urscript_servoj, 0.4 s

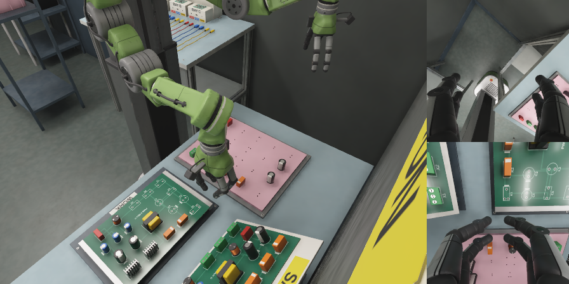R joints 8 -2 44 63 132 132 -59, 514 -259 64, 0 -1 -100, -100 -6 0, 20, tips 19 -18 146, 18 19 146, -18 18 146, -18 -18 146. L joints 14 -16 76 58 105 165 -139, 472 294 191, 0 0 -100, 64 -77 0, 126, tips 18 74 147, 18 -74 147, -18 -74 147, -18 74 147. Torso joints 825. Base. Camera 829 -576 682, -49 50 -71, 73 68 -3
servoj([0.1381, -0.0421, 0.7641, 1.1021, 2.2959, 2.2968, -1.0371]) # right
rq_move(214) # right
set_thumb([0.019, -0.018, 0.146]) # right
set_index([0.018, 0.019, 0.146]) # right
set_middle([-0.018, 0.018, 0.146]) # right
set_ring([-0.018, -0.018, 0.146]) # right
servoj([0.2435, -0.2866, 1.3330, 1.0197, 1.8343, 2.8746, -2.4242]) # left
rq_move(0) # left
set_thumb([0.018, 0.074, 0.147]) # left
set_index([0.018, -0.074, 0.147]) # left
set_middle([-0.018, -0.074, 0.147]) # left
set_ring([-0.018, 0.074, 0.147]) # left
set_torso([0.825])
set_base([0.000, 0.000, 0.0000])

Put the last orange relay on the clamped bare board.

servoj([-0.0568, 0.0208, 0.7082, 1.0907, 2.3065, 2.2904, -0.8357]) # right
rq_move(213) # right
set_index([0.018, 0.019, 0.147]) # right
set_middle([-0.018, 0.017, 0.146]) # right
servoj([0.2441, -0.2876, 1.3335, 1.0207, 1.8349, 2.8749, -2.4246]) # left
set_base([0.000, 0.000, -0.0002])
